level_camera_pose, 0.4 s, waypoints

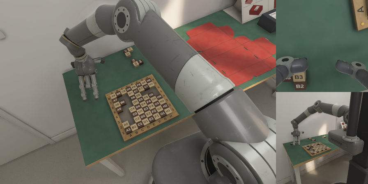R -331 728 573, 0 100 -4, 5 -4 -100, 47, tips 0 -36 158, 30 122 159, 0 34 160, -30 124 157. Base. Camera 775, -10 83 55, 99 12 0
R417682393500600496505496400047t500500500i500500500m500500500r500500500 B500500500

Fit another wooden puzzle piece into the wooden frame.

R416683395500600498509498400047i500503497r500499500
